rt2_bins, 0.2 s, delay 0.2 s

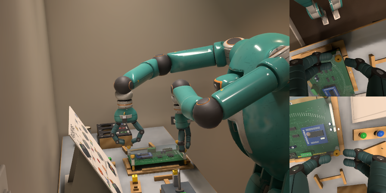R 533 -99 80, 0 0 -100, 99 -12 0, 24, tips 0 -23 129, 12 19 130, -12 19 130. L 336 23 66, 0 1 -100, 37 93 1, 25, tips 0 23 129, 12 -19 130, -12 -19 130. Base. Camera 707 1694 600, -14 -97 -18, -99 15 -7

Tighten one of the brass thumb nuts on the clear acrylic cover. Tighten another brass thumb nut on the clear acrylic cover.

0 128 128 123 128 128 177 215 128 129 128 128 128 127 128 128 128 128 128 128 128 128 128 217 128 127 128 128 127 128 128 128 128 128 128 128
